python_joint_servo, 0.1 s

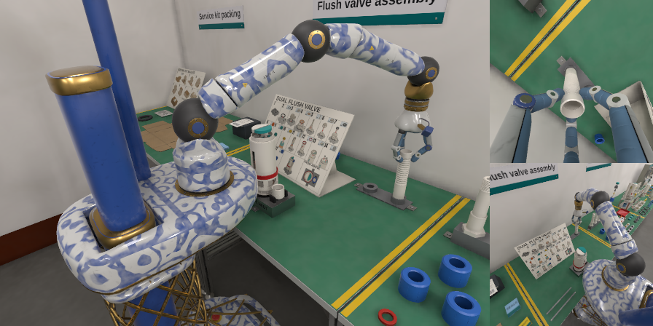R joints 21 57 -11 58 10 66 -140, 603 -272 169, -1 1 -100, -31 95 1, 27, tips 0 -21 146, 20 11 146, -19 11 146. Torso joints 586. Base. Camera -251 -637 593, 51 73 -45, 79 -61 -8
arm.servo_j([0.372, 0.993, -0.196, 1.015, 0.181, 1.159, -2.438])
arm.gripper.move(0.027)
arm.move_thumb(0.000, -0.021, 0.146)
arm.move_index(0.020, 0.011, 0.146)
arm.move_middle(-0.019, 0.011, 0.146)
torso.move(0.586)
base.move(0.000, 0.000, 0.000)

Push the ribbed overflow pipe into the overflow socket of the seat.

arm.servo_j([0.372, 0.984, -0.196, 1.020, 0.180, 1.162, -2.439])
arm.gripper.move(0.012)
arm.move_thumb(0.000, -0.006, 0.139)
arm.move_index(0.001, 0.001, 0.135)
arm.move_middle(0.000, -0.001, 0.135)
